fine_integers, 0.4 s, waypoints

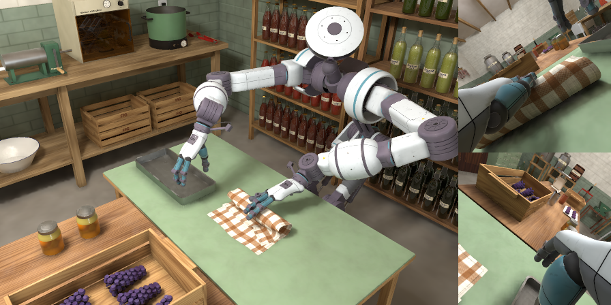R 924 93 923, 0 0 -100, 96 27 0, 106, tips 21 -5 153, 30 121 154, 5 121 155. L 732 326 793, 36 3 -93, -93 -10 -36, 34, tips 72 -129 90, 38 -177 119, 7 -189 126. Base. Camera 1519 1295 1797, -46 -73 -50, -85 53 0
92361,9285,92319,18933,25064,14,10599,2113,-525,15293,2962,12108,15442,541,12120,15472,73249,32556,79340,-21145,19104,-3660,3391,7162,-12902,8981,3769,-17748,11917,665,-18917,12623,0,0,0

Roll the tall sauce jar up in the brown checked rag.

92417,9309,92253,18935,25071,5,10593,2120,-555,15264,2957,12112,15439,550,12068,15461,81482,33461,78118,-21151,19106,-3572,3502,7060,-12815,9258,3754,-17669,12004,669,-18925,12614,1,-12,-1
